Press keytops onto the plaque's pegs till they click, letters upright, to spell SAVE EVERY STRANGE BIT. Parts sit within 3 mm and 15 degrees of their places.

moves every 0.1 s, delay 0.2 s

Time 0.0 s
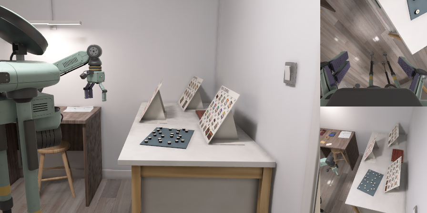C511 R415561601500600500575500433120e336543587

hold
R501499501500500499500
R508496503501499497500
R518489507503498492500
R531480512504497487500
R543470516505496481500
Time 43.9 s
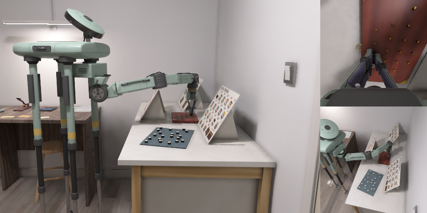C511 R555605739501600500400501493006e495543672

hold
hold
R500504500
R500491498500499501500
R497483491500495501500
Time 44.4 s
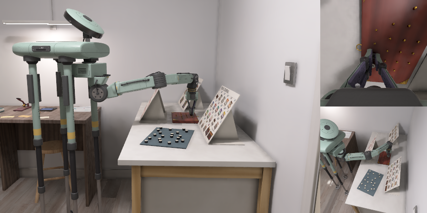C511 R555605739501600500400501493006e495543672

R493479480500489500518
R488485464500479500500e497485458
R485492451500471500500e494488443
R481496438500464501500e489491433
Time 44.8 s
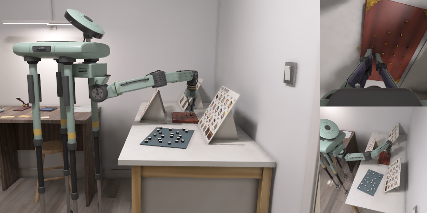C511 R552598731500600500403500476013e494539662

R479498434500461501500e484495432
R478500429500458501500e478498430
R477500431500459501500e474502435
R477500430500458501500e470504438
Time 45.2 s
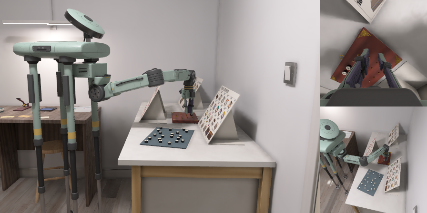C511 R544597705501600500430501429025e487536634

R478500430499458501500e466506442
R478501429499458501500e462507446
R477501428499458501500e458508449
R477500428500458501500e455511452
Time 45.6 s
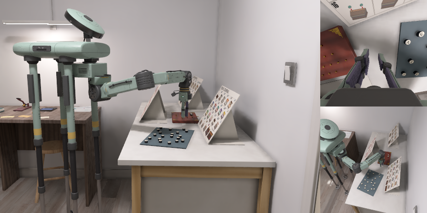C511 R532597672501600500490500401025e472538609

R478501430500458501500e455513458
R478504430499458501500e454514463
R478508430499459501500e452516467
R479512435499462500500e455517473
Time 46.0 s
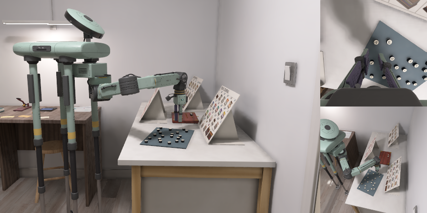C511 R523598643500600500548500412025e452543591

R481515439499464500500e458517478
R485515452500470500500e467513485
R489513465500479501500
R494508479499488501500
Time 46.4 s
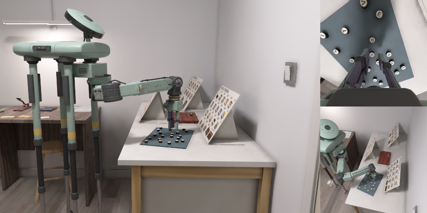C511 R516603622501600501580500440025e435550581

R497505490499494500500
R499502497
R500501499500499500500
R500500500
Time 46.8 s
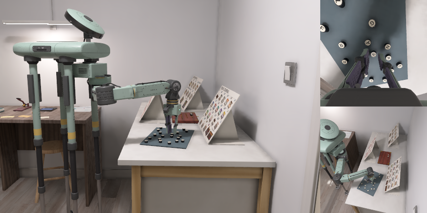C511 R514606616500600500587500450025e431552580

hold
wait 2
R500505500
R500510501
R501512501
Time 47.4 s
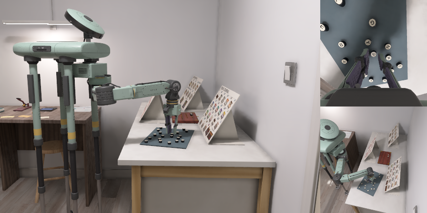C511 R514606616500600500587500450025e431552580

R501510500500500500489
R500507500
hold
hold
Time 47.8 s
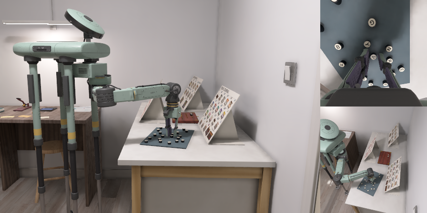C511 R514610616500600500587500450021e431555580

R500499500500500500491
R500492500500500500492
R500485501500500500492
R503480508500498500500
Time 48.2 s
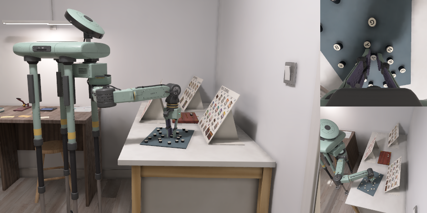C511 R514610617500600500587500450016e431554580

R507479519500495500500e514485506
R512481534499492500500
R516485547499488500500
R519492556500486500500e543494521
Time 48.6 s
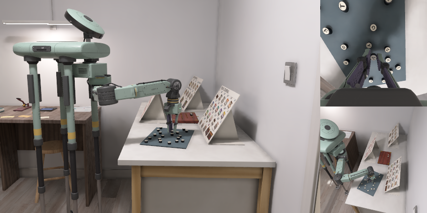C511 R516602622500600500589500455016e437549582

R522496562501484500500e547495526
R522499563501484500500e546496529
R522499565500483500500
R522500565500483499500
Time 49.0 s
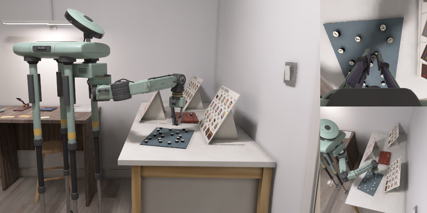C511 R524599645499600500597500474016e456547592

R522500565501484499500e543500541
R523500566501484499500e541500545
R523500565500484499500e538499549
R523501565500483499500e535499553
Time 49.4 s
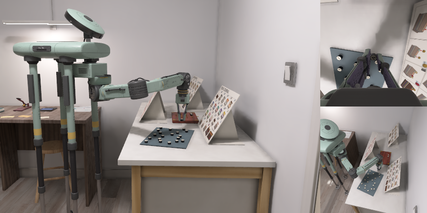C511 R534598673499600500600501498016e475547609

R522500564501483499500e531500555
R522500564501483499500e528501559
R522502563500484499500e523503561
R522504560500485499500e517503560
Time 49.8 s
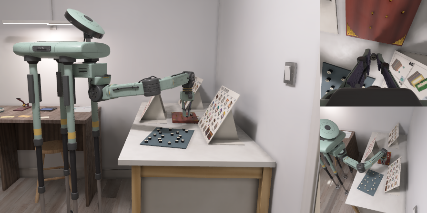C511 R545599703499600500597501525016e489547633

R520505555501486499500e513504558
R516506543501489499500e508505547
R512506530500492499500e503503534
R508504517500495499500
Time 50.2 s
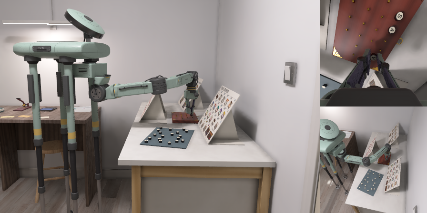C511 R553600726499600500590501544016e496549658

R504502508
R502501502
hold
hold
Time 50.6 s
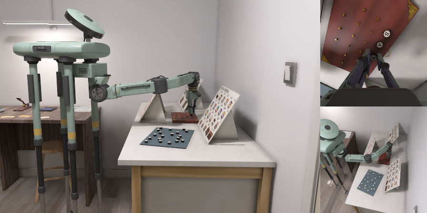C511 R555602731500600500588500548016e496549664

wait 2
R499505500
R498509500
R499511500
R500508500
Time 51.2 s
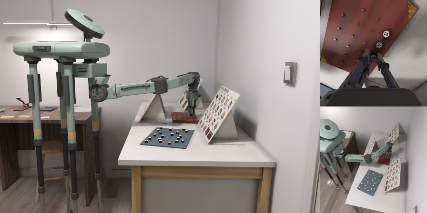C511 R555603731500600500588500548016e496550663

R500506500
R500504500500499500510
R500502500500499500505
R500499500
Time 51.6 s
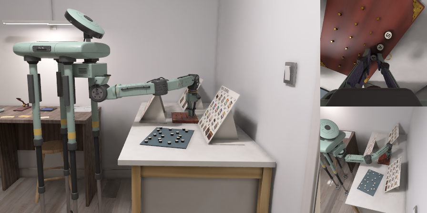C511 R555606731500600500588500548016e496552663

R500494500
R500490500501500500487
R500491500
hold
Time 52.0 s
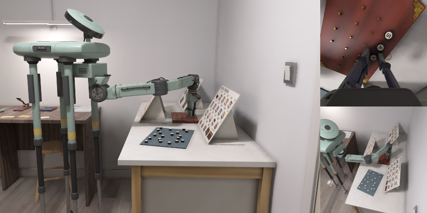C511 R555605731500600500587500549020e496551663

hold
R500501500
R500502500
R500504500
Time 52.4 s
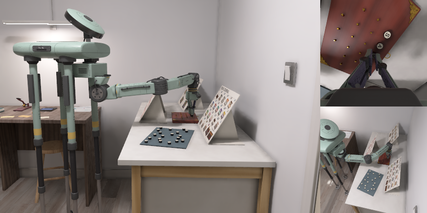C511 R555603731500600500587500549007e496551663

R500512500
R500519500
R500519500
hold
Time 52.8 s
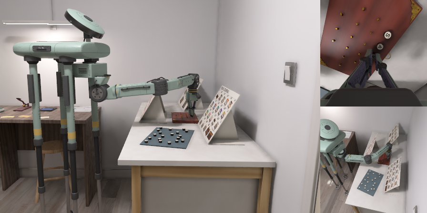C511 R555605731501600501587499549007e496552662

hold
R500504500e500498501
R500491499e499491501
R498483492499501501500
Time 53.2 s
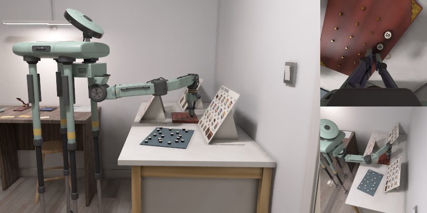C511 R555605731501600500587499549007e496551663

R496478481500502500518
R493485466500502500500
R492493454500503500500e494495454
R490497443500504500500e489496444
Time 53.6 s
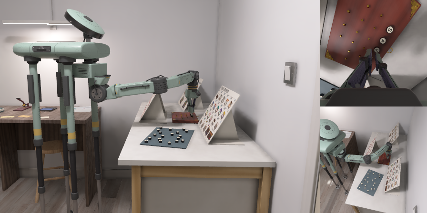C511 R553598724500600500588500547014e495548655

R488497438500504501500e484497442
R488499434500504501500e480500442
R488500434500504501500e477501445
R488501435500504501500e474502448
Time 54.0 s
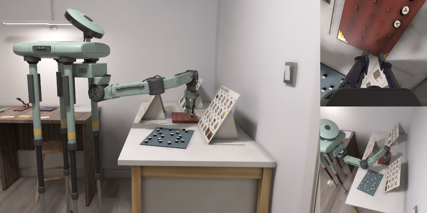C511 R549597699501600500591499542025e489547632

R488501434500505501500e472501452
R488504434500505501500e470504455
R488507436499504501500e468504459
R489512439499504500500e469508463
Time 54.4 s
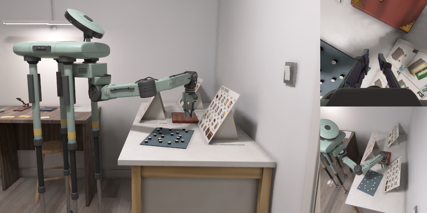C511 R543598672500600501593499536025e477548611

R490515445499504500500e471509469
R492515456500503501500e477509477
R494513468500502501500e484507485
R496508481e490504491
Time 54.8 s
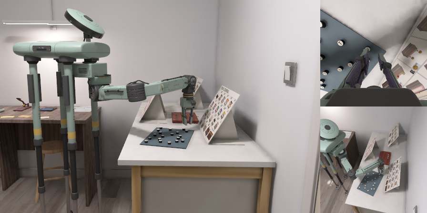C511 R538604647500600501595500530025e464551598

R498504491
hold
R500501499
hold
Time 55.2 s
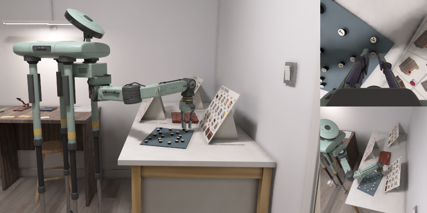C511 R537605644500600500595500530025e461553595

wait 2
R500505500
R500510499
R499512499
R500511499500500500489
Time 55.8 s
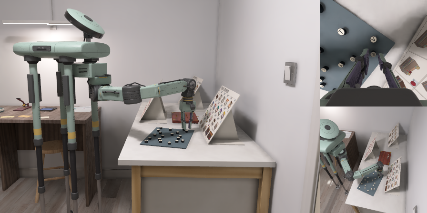C511 R537607643500600500595500530025e461554595

R500506500
hold
R500500500
R500499500500500500491
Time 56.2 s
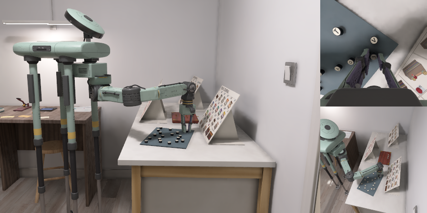C511 R537611643500600500595500530017e461556595

R500493500500500500491
R501485502500500500492
R502479509500501500500e504485505
R504478519500502500500e511484511
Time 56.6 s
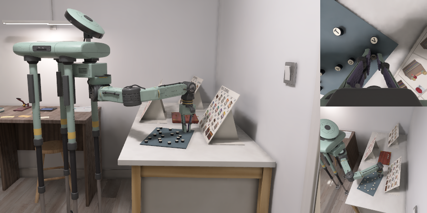C511 R537609643500600500595500530016e461554595

R507481535500504500500e520488519
R510486550500506500500e529493528
R513492561500507500500e532492535
R514496567500508500500
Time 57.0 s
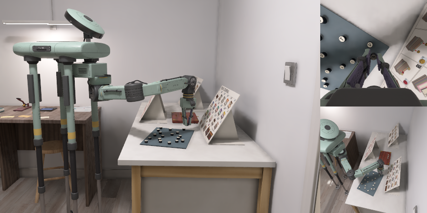C511 R539600654500600500597500526016e469549602

R514499569500508500500
R514500569500508499500e531497549
R514500568500508499500e528497552
R514501567500508499500e524498554
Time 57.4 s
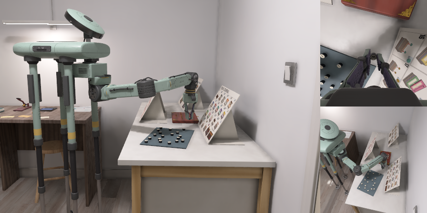C511 R546599682499600500599501515016e484547622

R514504564501508499500e521502555
R513505559501507499500e517503554
R510506546500506499500e510503543
R507506534500504499500e506503532
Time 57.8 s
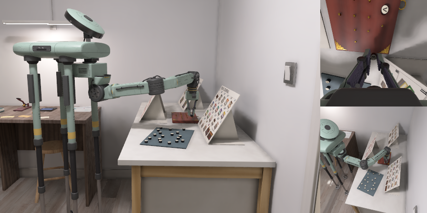C511 R552599709499600500600501503016e493548645

R505504519e503503518
R503502509e501502508
R501501503e500500502
R500501501500501500500
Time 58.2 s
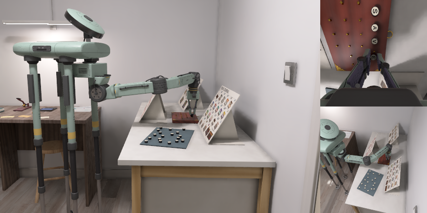C511 R555601722500600499600500498016e495548655

hold
hold
hold
R500504499500501500500
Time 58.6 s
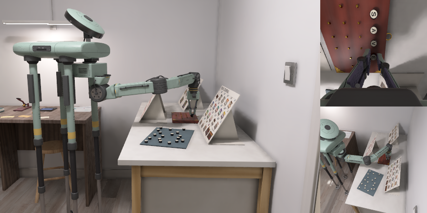C511 R555602723500600500600500497016e495548655

R500509499500502500500
R500511499
R500509500
R500506500
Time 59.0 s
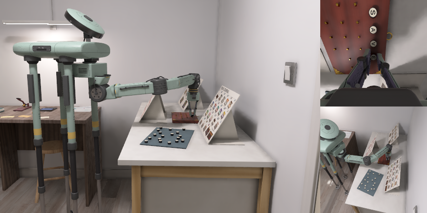C511 R555605722500600499600500495016e496550655

R500504500500500500510
R500501500500501500505
R500499500
R500494500
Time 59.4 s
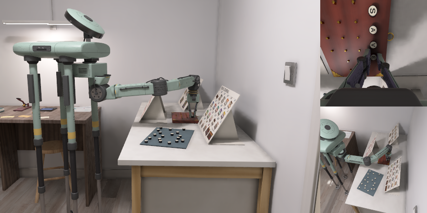C511 R555606722500600500600500495021e496551655

R500490500501499500487
R500491500
R501496500500500500500
hold
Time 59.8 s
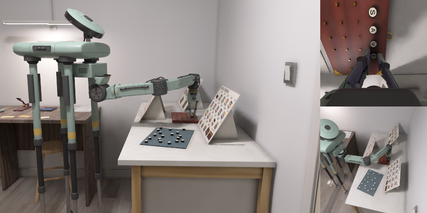C511 R555603722500600500600500495011e495550654

R500501500
R499502500
R500505500
R500513500
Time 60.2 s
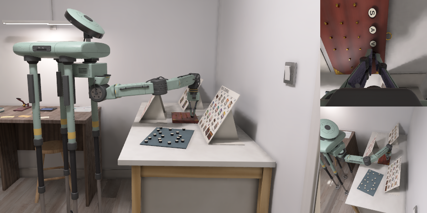C511 R555604722500600500600500495007e495550655

R500519500e500506498
R500520500
hold
hold
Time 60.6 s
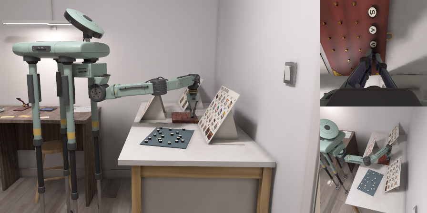C511 R555605722501600501600499495007e495550654

R500504499
R499491498
R497483491500501501500
R495479481500503500518
R492486466500505500500e493490467
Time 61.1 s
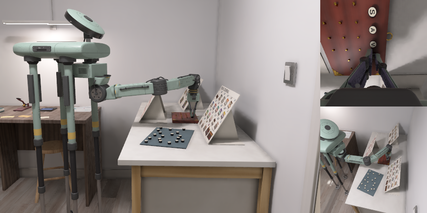C511 R555602721500600500600500495007e495549653

R489492454500506500500e489491455
R485496443500507500500e484494446
R483498438500508500500e479499443
R483500436500508501500e475502444
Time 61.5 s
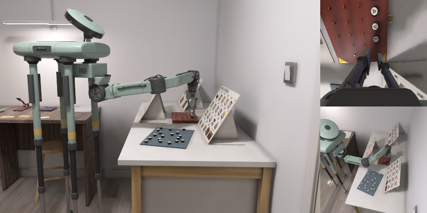C511 R551597707500600500599500488024e490545636

R483501435500508501500e472502447
R483500436500508501500e469501451
R483500435499508501500e466501454
R483500434499508501500e464499458
